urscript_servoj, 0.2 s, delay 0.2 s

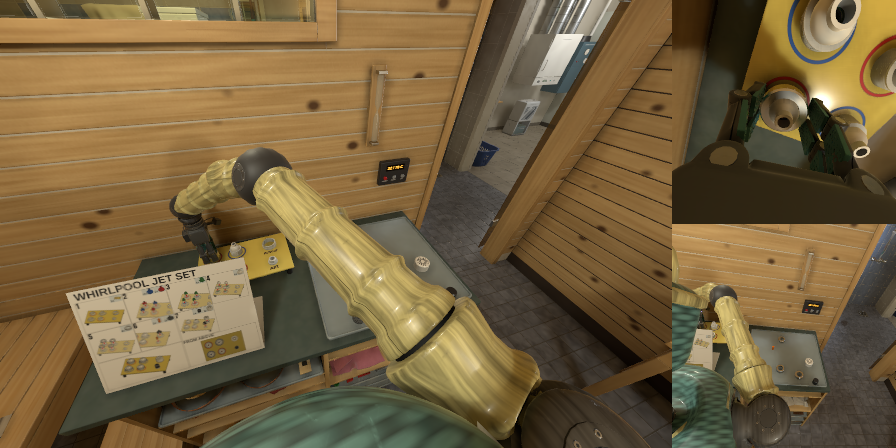R joints 105 -18 29 50 -27 -58 122, 889 214 84, 0 1 -100, -99 -12 0, 56. Torso joints 715. Base. Head -22 40. Camera 129 -32 753, 71 -28 -64, -37 -93 0
servoj([1.8329, -0.3092, 0.4981, 0.8774, -0.4704, -1.0176, 2.1372])
rq_move(128)
set_torso([0.715])
set_base([0.000, 0.000, 0.0000])
set_head([-0.3786, 0.6977])

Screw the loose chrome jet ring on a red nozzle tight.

rq_move(102)
set_base([0.000, 0.000, -0.0001])
set_head([-0.3764, 0.6977])
